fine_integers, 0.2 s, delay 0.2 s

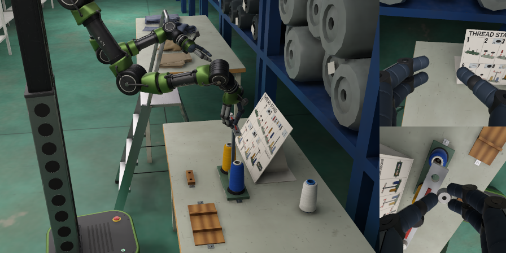R 611 -459 1071, 1 -1 -100, -93 -36 0, 11, tips 0 -15 145, 12 14 147, -12 13 147. L 696 113 1164, 80 -18 -57, -22 -98 0, 36, tips 0 27 146, 12 -26 146, -12 -26 147. Base. Camera 44 -1885 1802, 24 87 -44, 96 -27 -2
61146,-45949,107113,25891,-17697,165,1122,0,-1465,14515,1151,1396,14685,-1152,1339,14689,69623,11328,116384,26773,-2938,13990,3553,0,2685,14553,1151,-2554,14633,-1152,-2600,14669,0,0,0

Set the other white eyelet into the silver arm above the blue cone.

62605,-47135,106315,25785,-17840,138,0,0,-1079,14395,1152,1037,14565,-1151,1037,14548,69635,11314,116377,26759,-2931,14002,3584,0,2692,14549,1151,-2565,14627,-1152,-2610,14664,21,-15,0
